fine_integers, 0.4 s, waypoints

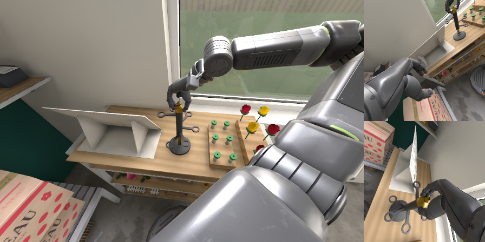R 357 -247 283, 0 0 -100, 90 44 0, 28, tips 14 25 124, 24 68 126, 6 68 125, -10 43 56, -22 41 51. L 312 299 402, 0 0 -100, -71 71 0, 46, tips 15 -16 124, 24 -77 126, 6 -77 125, -10 -40 66, -22 -39 60. Base. Head -35 47. Camera 57 -47 589, 56 -40 -73, -58 -82 0
35670,-24715,28285,-16665,-26581,-9,2800,1395,2515,12426,2391,6831,12561,618,6798,12496,-999,4312,5563,-2161,4147,5109,31223,29905,40166,12028,-29004,14,4636,1513,-1585,12420,2387,-7729,12555,621,-7711,12508,-992,-4023,6639,-2159,-3876,5961,0,0,0,-6165,8117

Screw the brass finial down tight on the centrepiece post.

35611,-24650,28267,-14296,-28024,-14,3827,1482,1967,12428,2392,7375,12565,620,7375,12505,-999,4162,5863,-2161,4047,5359,31134,30006,40163,12026,-28995,23,4621,1533,-1640,12499,2383,-7734,12552,618,-7788,12586,-1005,-4046,6596,-2136,-3872,5965,1,3,0,-6162,8117
